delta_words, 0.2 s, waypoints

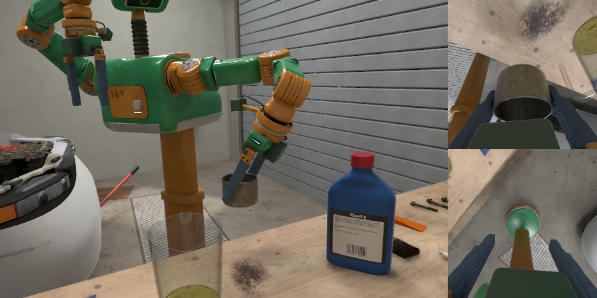R -309 43 759, 0 100 0, -89 0 45, 80. L 17 229 631, -43 87 24, -49 0 -87, 71. Camera 382, -1 22 98, 100 5 0

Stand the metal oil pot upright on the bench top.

R right 0 tipaway 0 L right 10 down 43 away 33 tipaway 1 cw 9 close 10
